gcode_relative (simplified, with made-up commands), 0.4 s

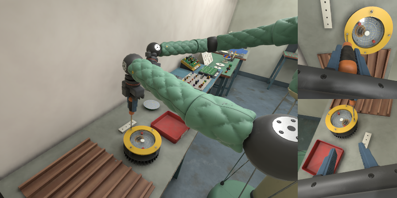R 833 -241 266, 8 70 -71, 99 -10 0, 50. L 898 -41 229, 0 1 -100, -65 76 1, 27. Base. Camera 841 551 658, -2 -85 -53, -100 -3 9

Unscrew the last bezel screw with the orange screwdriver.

T2 G91 G1 X-0.4 Y0.1 Z-7.6 A-0.2 B-0.3 C1.3 S0.1
